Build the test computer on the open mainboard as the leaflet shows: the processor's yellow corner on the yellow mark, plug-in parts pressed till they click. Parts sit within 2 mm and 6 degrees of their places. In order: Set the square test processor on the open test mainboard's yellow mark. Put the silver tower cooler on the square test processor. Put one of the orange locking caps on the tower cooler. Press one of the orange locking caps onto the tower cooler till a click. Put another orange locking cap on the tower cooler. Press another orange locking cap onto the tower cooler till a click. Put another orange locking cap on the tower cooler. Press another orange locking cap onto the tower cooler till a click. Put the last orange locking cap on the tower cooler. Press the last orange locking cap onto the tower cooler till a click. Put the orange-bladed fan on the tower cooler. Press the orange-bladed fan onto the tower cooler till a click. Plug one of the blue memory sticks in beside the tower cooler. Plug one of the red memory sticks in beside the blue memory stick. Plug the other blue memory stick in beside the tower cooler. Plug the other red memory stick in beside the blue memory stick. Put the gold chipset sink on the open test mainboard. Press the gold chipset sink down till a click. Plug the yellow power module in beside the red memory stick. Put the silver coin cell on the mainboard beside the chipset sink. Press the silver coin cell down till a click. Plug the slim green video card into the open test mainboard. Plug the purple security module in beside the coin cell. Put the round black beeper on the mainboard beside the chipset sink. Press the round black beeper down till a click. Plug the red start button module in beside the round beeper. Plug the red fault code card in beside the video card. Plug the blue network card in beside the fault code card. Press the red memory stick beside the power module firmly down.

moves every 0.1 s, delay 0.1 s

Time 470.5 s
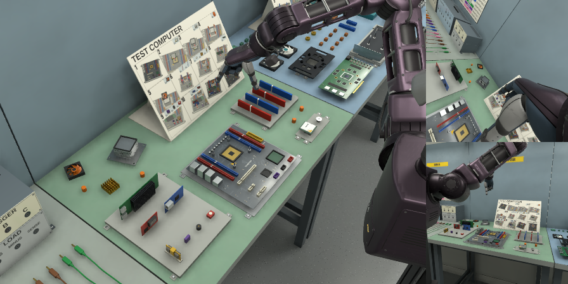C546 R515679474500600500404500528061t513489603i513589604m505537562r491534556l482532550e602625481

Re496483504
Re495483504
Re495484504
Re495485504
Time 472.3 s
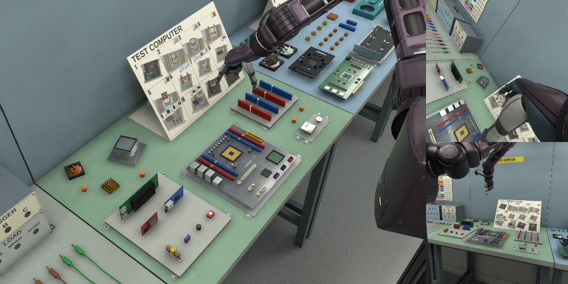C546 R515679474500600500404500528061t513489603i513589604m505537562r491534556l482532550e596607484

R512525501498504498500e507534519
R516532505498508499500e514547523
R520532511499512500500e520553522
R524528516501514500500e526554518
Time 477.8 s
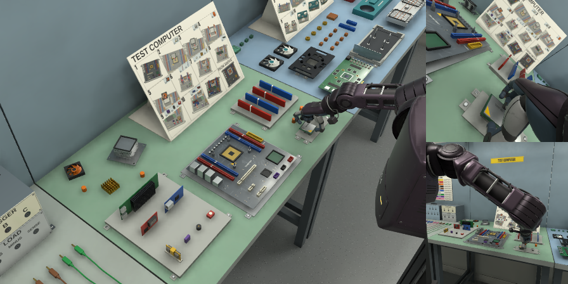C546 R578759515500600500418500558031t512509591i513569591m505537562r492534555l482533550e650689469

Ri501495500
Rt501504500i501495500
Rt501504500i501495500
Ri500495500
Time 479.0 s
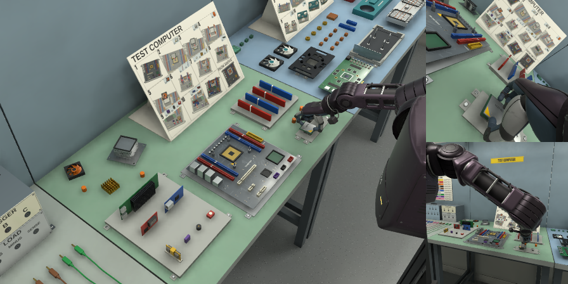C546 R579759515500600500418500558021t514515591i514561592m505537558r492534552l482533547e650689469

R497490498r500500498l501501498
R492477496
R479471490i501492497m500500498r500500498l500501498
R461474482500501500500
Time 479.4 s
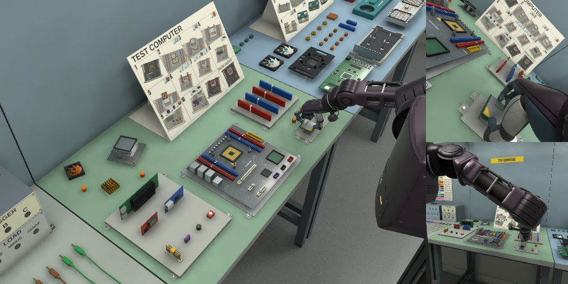C546 R577754514500600500418500558021t514515591i514561592m505537556r492533550l483534545e651688469

R447483476
R440492474500501500500m500501498r500501499l500501499
R437497472500501500500
R437499472500502500500
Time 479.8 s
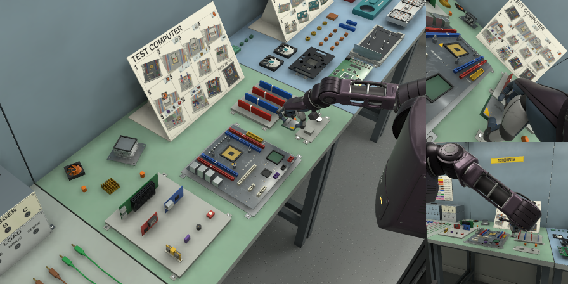C546 R558747506500600500419500559021t514515591i514561592m505537554r492534549l482534544e641694472

R438499472
R438499472r500501499
R440501472500501501500
R444506474
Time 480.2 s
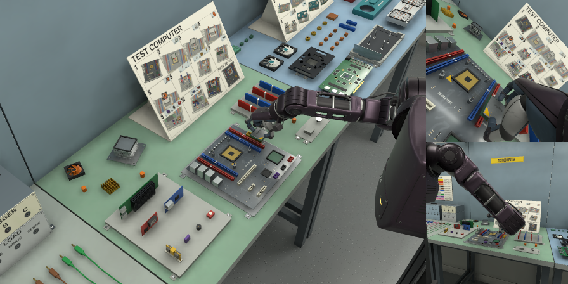C546 R533747494501600500420501560022t514515591i514561592m505538552r492535548l482535543e618706471

R457512479
R475520487
R490519495
R498510498
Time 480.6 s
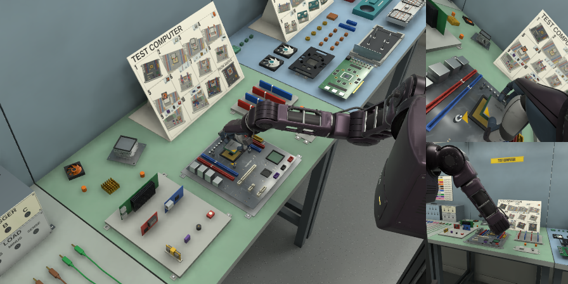C546 R515752486500600500421500561022t514515591i514561592m505538552r492535547l482535543e601712465

hold
R501500499
hold
hold
hold
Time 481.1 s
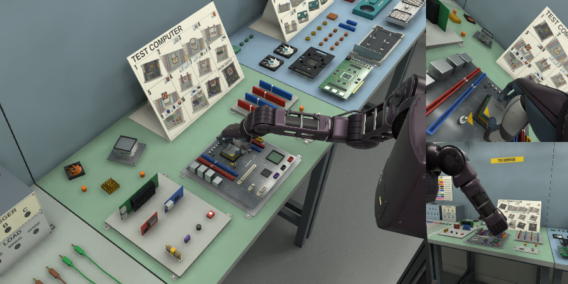C546 R514755486500600500421500561022t514515591i514561592m505538552r492535547l482535543e600713464

R501499499
R502499499
hold
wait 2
R500503500
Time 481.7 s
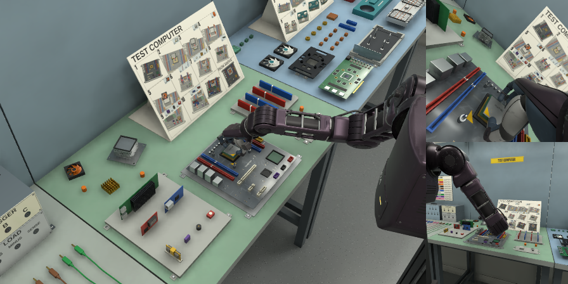C546 R515755486500600500421500561022t514515591i514561592m505538552r492535547l482535543e600713464

R500505501
R500505500
R500504499
R500504499
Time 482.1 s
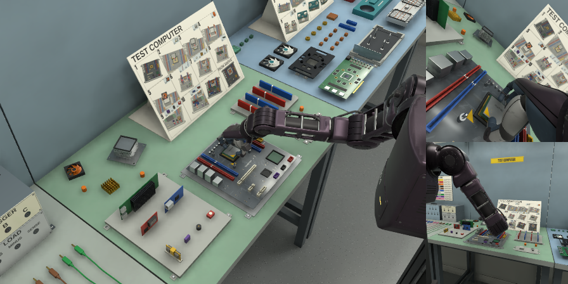C546 R515757486500600500421500561022t514515591i514561592m505538552r492535547l482535543e600713463

R500503499
R500501498
R500501497
R500501497
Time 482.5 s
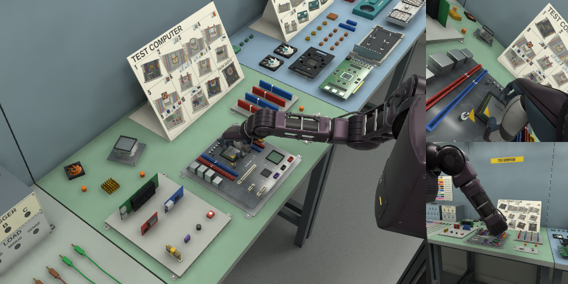C546 R515758486500600500421500561022t514515591i514561592m505538552r492535547l482535543e600713463

hold
hold
R500500499
hold
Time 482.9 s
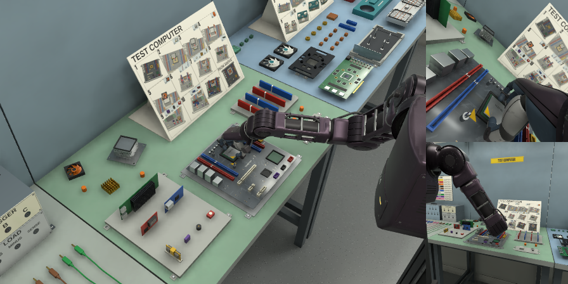C546 R515758486500600500421500561022t514515591i514562592m505538552r492535547l482535543e600713463

hold
Rt500503499i501496499
Rt500500499i500499500
Rt500498500i500502500
Rt499496500i499504500
hold
Rt500498500i500503500m500499502r500500501l500500501
Ri500503500
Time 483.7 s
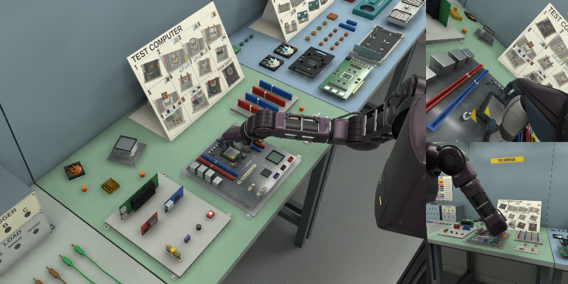C546 R515758486500600500421500561027t513512591i513565592m505538553r492535548l482535543e600713463

hold
R500497500l500499501
R500494500
R495488500m500500502r500499502l500499502
R486482501500498500500t500501500i500499500m500500505r500499504l501499502
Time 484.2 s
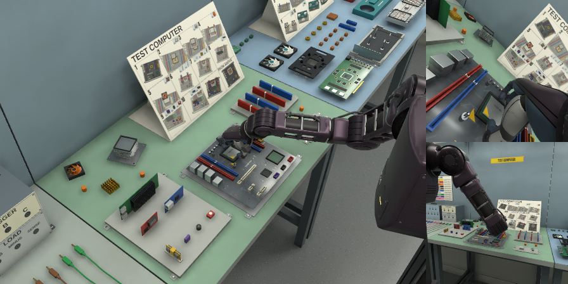C546 R515757486500600500421500561028t514512591i513567592m505537554r492535548l482534544e600713463

R472479502500495500500m500500505r500499503l501499503
R457480505500492500500m500500505
R448481506500490500500r500500502l500499502
R447482506501490500500m500500502
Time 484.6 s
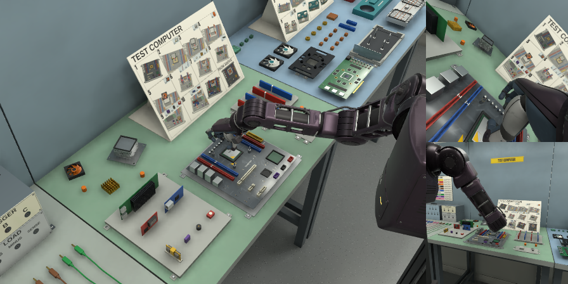C546 R504749488500600500417500556026t514512591i513566592m505537560r492534552l482533547e590710465

R454483505501491500500l500500502
R466487503500494500500m500500501r500500502
R478491502500497501500
hold
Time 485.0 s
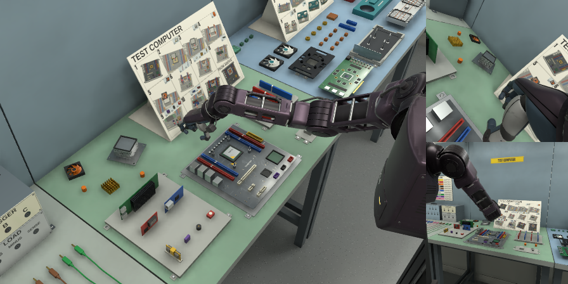C546 R485743490501600500411501545026t514513591i513566592m505537562r492534554l482533549e571702465

R499498499
hold
hold
R500499499 B501500501
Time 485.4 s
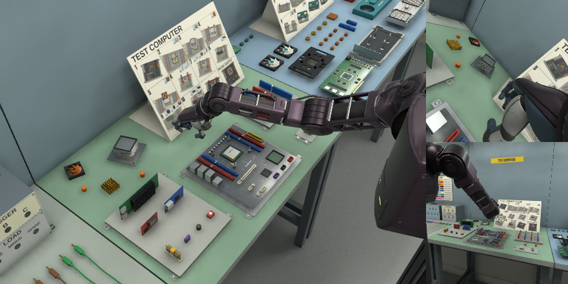C546 R482742490500600500411500545026t514513591i513566592m505537562r492534555l482533550e569701465

B508497505
B520491513
B534485521
B545480528
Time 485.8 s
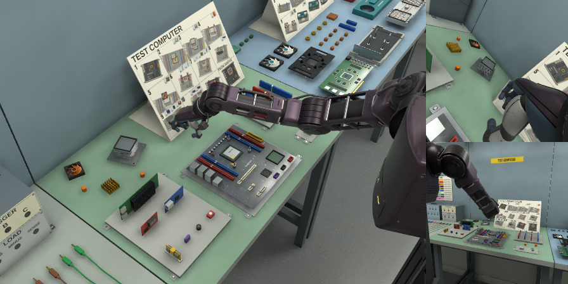C546 R478741490499600500410499543026t514513591i513566592m505537562r492534555l482533550e564701467

B551478532
B552478533
B548480530
B539483525
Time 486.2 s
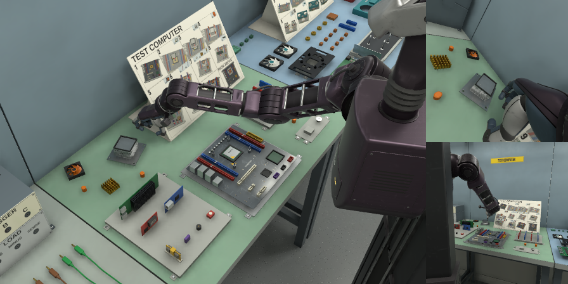C546 R449743493500600500406500535026t514513591i513566592m505537562r492534555l482533550e538700476

B526489517
B512495508
hold
hold
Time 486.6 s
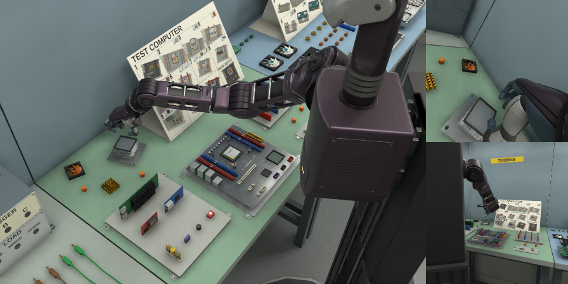C546 R432743492500600500404500529026t514513591i513566592m505537562r492534555l482533550e522701481

hold
hold
hold
hold
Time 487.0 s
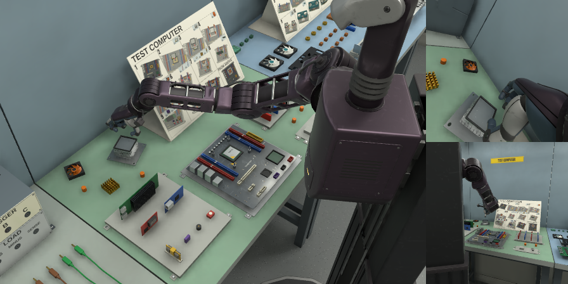C546 R433742492500600500404500530026t514513591i513566592m505537562r492534555l482533550e523700481

hold
hold
hold
hold
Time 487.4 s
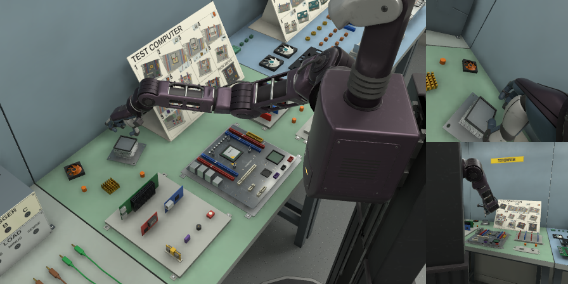C546 R433742492500600500404500530026t514513591i513566592m505537562r492534555l482533550e522701481

hold
Rt500497505i500504506m500500507
Rt501490511i502513512m499505524
Rt501483513i505519512m499527539
Rt501481508i506517506m500547535
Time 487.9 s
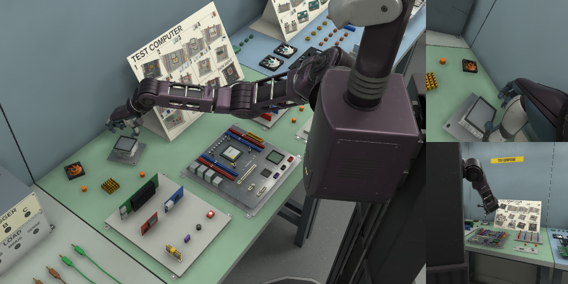C546 R433742492500600500404500530032t514509596i513572598m505536571r492534555l482533550e522701481

Rt500487502i505509501m501546519
Rt498493499m501530504
Ri501501500m501513499
hold
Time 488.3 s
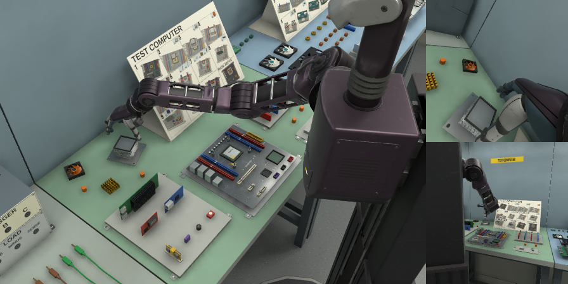C546 R433742492500600500404500530081t514490604i520589604m505586606r492534555l482533550e522701481

R501500498t499505501i500496501m500495500
R501503496t500504501m500495500
R500504495500499500500t500506501i500494501m500495500
Rt500504501i500498500m500499500
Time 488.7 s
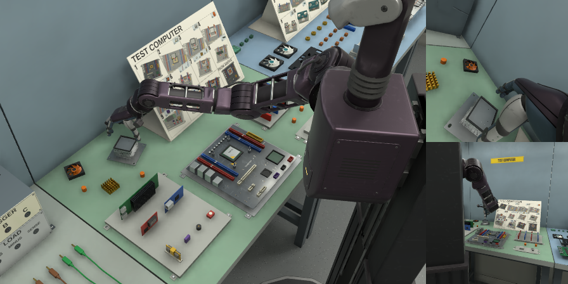C546 R433743492500600500404500530079t513493604i520586605m505585605r492534555l482533550e523701481

Rt500509502i500497501m500497501r499500499l500500499
Rt500501500i501500500m500499500r500500501l500500501
Rt500504500i500498500m500497500r499500500l500500499
Rt500507501i500496501m500495500r500500498l500500498
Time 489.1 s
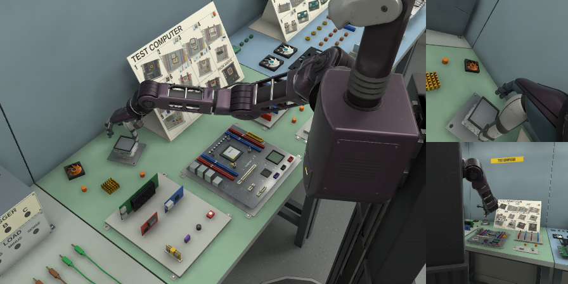C546 R433744491500600500404500529070t513499606i520582606m505582605r492534555l482533550e522701480

Rt500498499i500500499m500500499r500500501l501500500
R501502499m500501500r500500501l500500501
R501509499
R501515499i500501500
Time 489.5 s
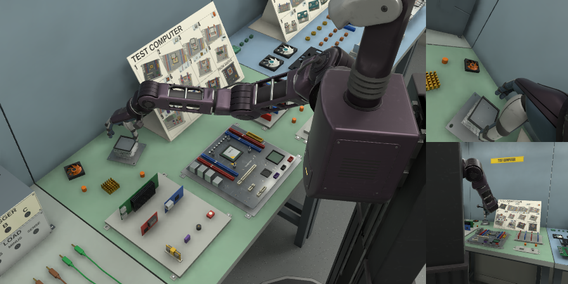C546 R433744491500600500404500529069t513499605i520581605m505581605r492534555l482533550e522701480

R501517499
R501516499
R501513498
R501509498
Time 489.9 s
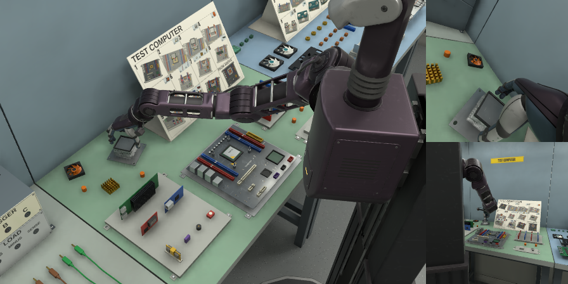C546 R433751491500600500404500529072t513497604i520582605m505581605r491534555l482533550e522702478

R501504499
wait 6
R501499498
hold
hold
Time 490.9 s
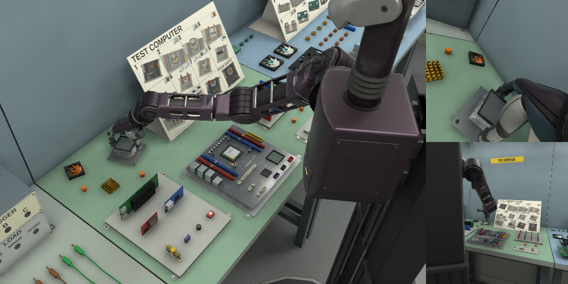C546 R433753491500600500404500529072t513497604i520582605m505581605r491534555l482533550e522702478

hold
Rt500506500i500495500m500495500
hold
Rm500495500
Rt500505500i500496500m500495500
Rt500505500i500495500m500495500
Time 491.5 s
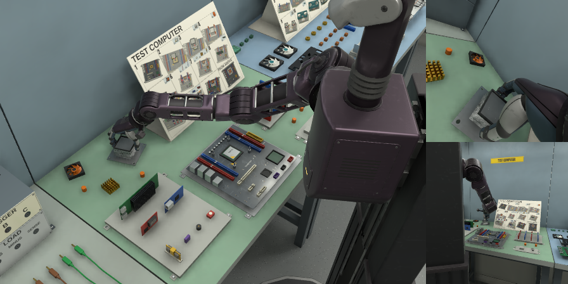C546 R433753491500600500404500529061t513503604i520577605m505577605r491534555l482533550e522702478

Rt500505500m500495500
Rt500505500i500495500m500499500
Rt500503500i500499500m500499500
Rt501514499i499494500m500493499r500500499l501500499
Rt501525496i499488499m500487497r500500497l501500498
R503494499501499500500t502531494i499484499m500484497
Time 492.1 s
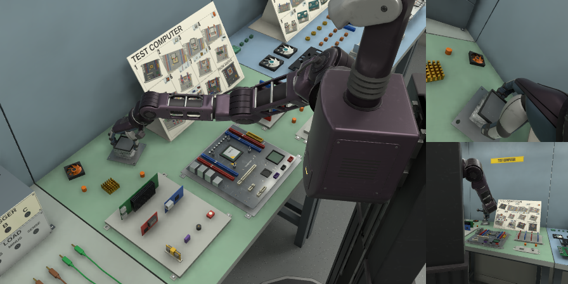C546 R433753491500600500404500529053t513508604i520573605m505573605r491534555l482533550e522702478

R507481499501497500500t502529494l501500498
R517469499500494500500t502531493i499483499m499483497r500500498l501500498
R536466497500487500500i499484498r500500498
R553474496500481500500r500500498l500500498
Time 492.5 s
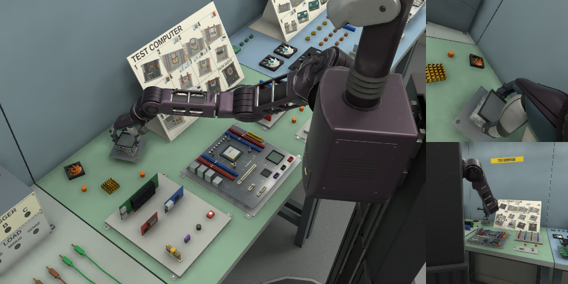C546 R436747491500600500403500525050t513509605i520572606m506572605r492534552l483533547e526703481

R563484495500476500500
R566491495500472500500r500500498l500500498
R566495495499470499500
R565495495499469499500
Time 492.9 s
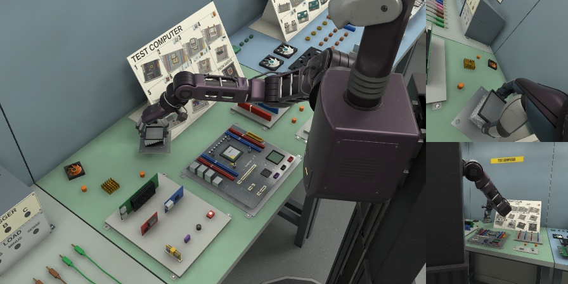C546 R460740489500600501400500493050t513509605i520571605m505571605r492534550l482533545e549703496

R566495495500469500500r500501498l500501499
R567495495500470500500
R567495495500471499500
R565495495499473499500e542460514
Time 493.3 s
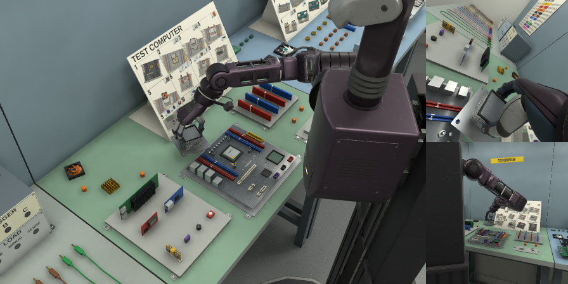C546 R487739488500600501413500452050t513509605i520571605m505571605r492534548l482534544e572689508

R560496495499476500500e541473503
R551499496500481500500e536485496
R535506497500488499500
R520511499500494499500
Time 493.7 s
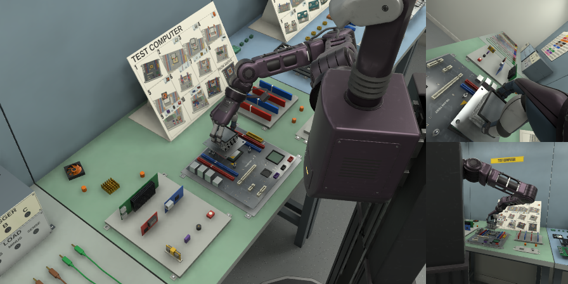C546 R512738486499600500434500425050t513509605i520571605m505571605r492534548l482534544e589677511

R507508500
hold
hold
hold
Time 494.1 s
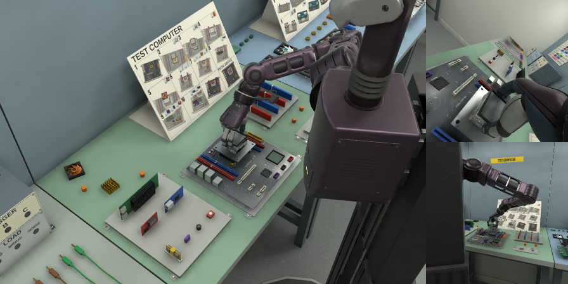C546 R517742486500600500438500422050t513509605i520571605m505571605r492534548l482534544e592678509

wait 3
R499499499
R499500499500499500500
hold
hold
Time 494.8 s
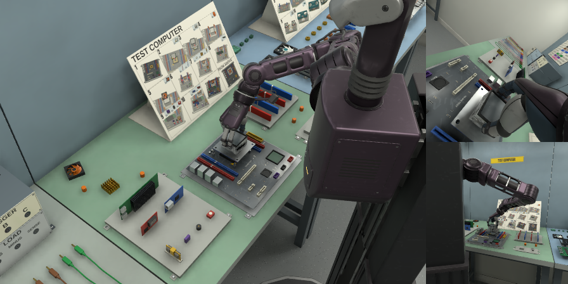C546 R517742486500600500438500421050t513509605i520571605m505571605r492534548l482534544e591678509

R499498498
hold
R499499499
R498501500
R497502500
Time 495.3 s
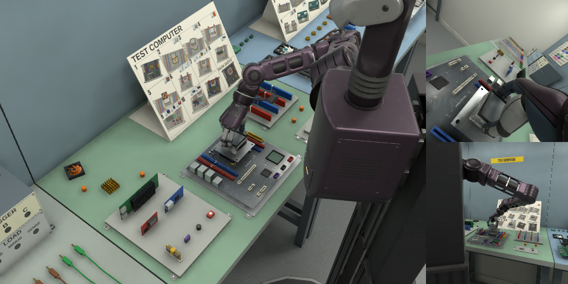C546 R516742486500600500438500421050t513509605i520571605m505571605r492534548l482534544e591678510

R496503499
R496503499
R496503498
R498503498
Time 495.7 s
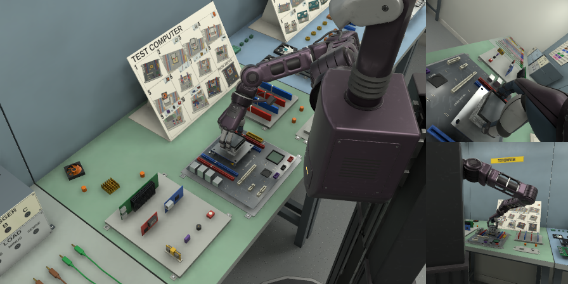C546 R515743486500600500438500421050t513509605i520571605m505571605r492534548l482534544e590679510

R500504499
R500505499
R500505499
R500503499
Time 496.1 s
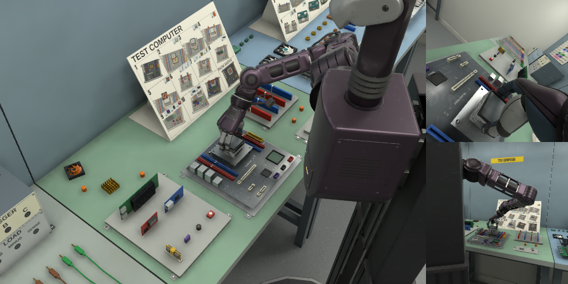C546 R515746486500600500438500421050t513509605i520571605m505571605r492534548l482534544e589680509

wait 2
R500500499t502528494i499487499m500487497r500501499l500501499
Rt500512499i499494500m500494499
Rt500499500i500501500m500501500r500499500l500500501
Rt500497500i500503500m500503500r500499501l500499501
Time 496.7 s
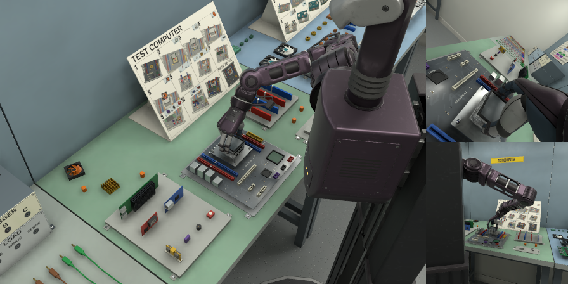C546 R515747486500600500438500421051t513508605i520572605m505572605r492535547l482535543e589681509

Rt500496500i500505500m500504500
Rt500490499i500509500m500509500r500500502l501499502
Rt500492500i500505500m500506500r500501504l501498502
Rt500496500i500501500m500502500r500500504l500499504
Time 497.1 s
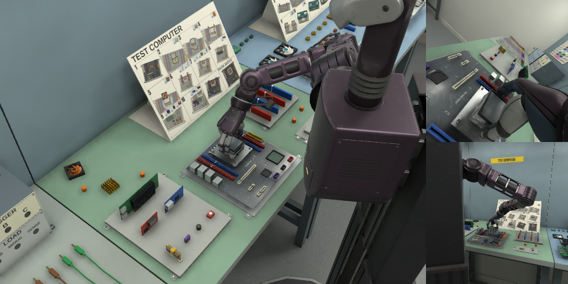C546 R515747486500600500438500421065t513501604i520579606m505579606r492534549l482533545e589681509

Rl500500503
R499492499t500502500l500500502
R499482499r500500502l500500501
R499482499l500500502
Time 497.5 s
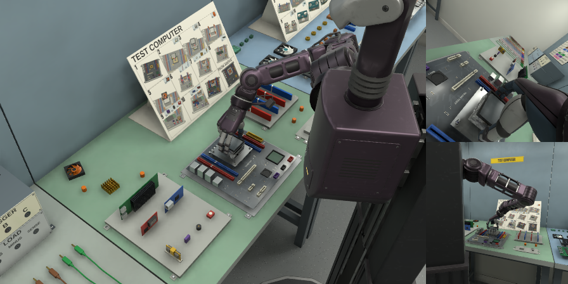C546 R515745486500600500438500421067t513499605i520579606m505579606r492534552l482533548e589680509

R500489499
R500495499r500500502
hold
hold
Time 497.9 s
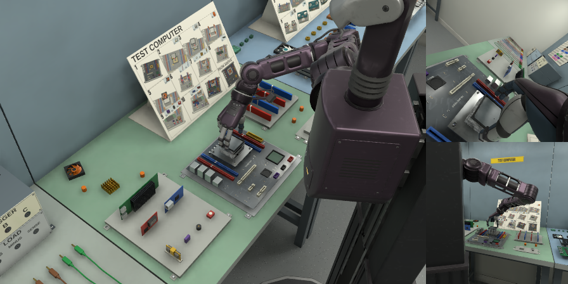C546 R515741486500600500438500421066t513500605i520579606m505579606r492534555l482533550e590678510

hold
Rt500499500i500501500m500497499
Rt500496500i498504500m499484495
Rt500493499i495508499m499464479
Rt500491499i494509499m500464465
Rt500493499m500476464
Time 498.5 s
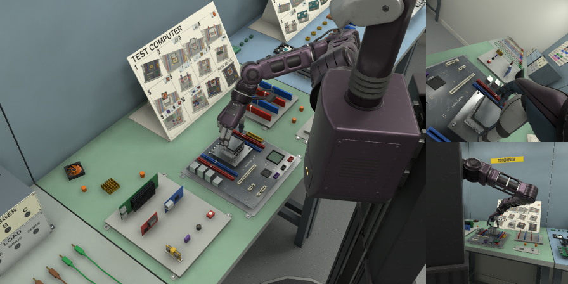C546 R515741486500600500438500421060t513495604i517585605m505552593r492534555l482533550e590678510

Rm500492481
Rm501498494
Ri499501499m500499496
R498500499t500503501i499497501
R489497496t500511501i499488501
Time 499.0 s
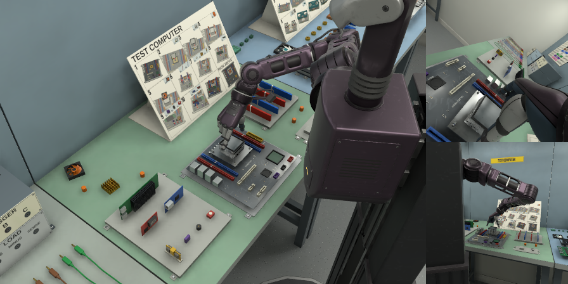C546 R515741486500600500438500421060t513490603i513587605m505537566r492534555l482533550e590678510

R476493493t500511501i500488500m500500499
R463493489t500513500i500490499
R455497488t500510500i500491500
R449499486t500512500i500488500
